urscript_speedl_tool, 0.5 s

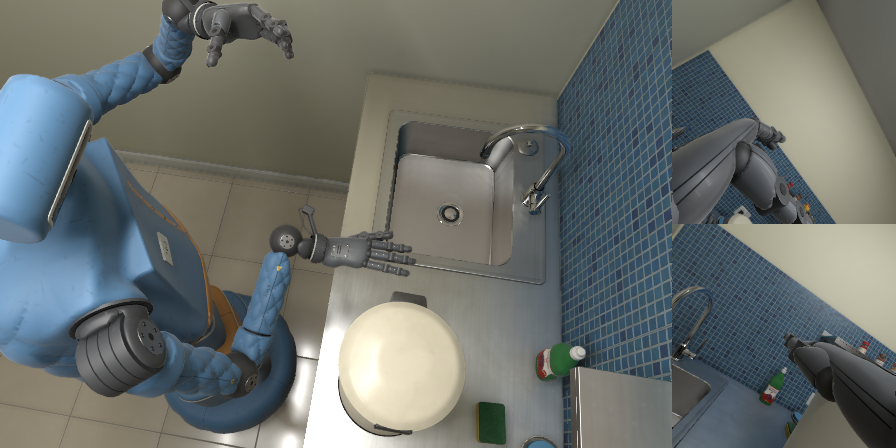R 92 1087 400, 62 78 -3, 76 -61 -21, 27, tips 57 103 74, 33 140 100, 6 153 101, -22 144 97. L -144 615 587, 24 -17 -96, -95 15 -26, 96, tips 17 13 122, 29 -106 124, 6 -107 125, -18 -107 121. Camera 1367, 0 91 41, 100 0 0

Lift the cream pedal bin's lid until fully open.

speedl(in_tool([-0.054, -0.015, 0.025, 0.00, 0.00, 0.00]), a=5) # right
rq_move(184) # right
set_thumb([0.000, 0.000, 0.000]) # right
set_index([-0.002, 0.000, 0.000]) # right
set_middle([0.000, 0.000, 0.000]) # right
set_ring([0.000, 0.000, 0.000]) # right
speedl(in_tool([0.000, 0.000, 0.000, 0.00, 0.00, 0.00]), a=5) # left
rq_move(0) # left
set_thumb([0.000, 0.000, 0.000]) # left
set_index([0.000, 0.000, 0.000]) # left
set_middle([0.000, 0.000, 0.000]) # left
set_ring([0.000, 0.000, 0.000]) # left
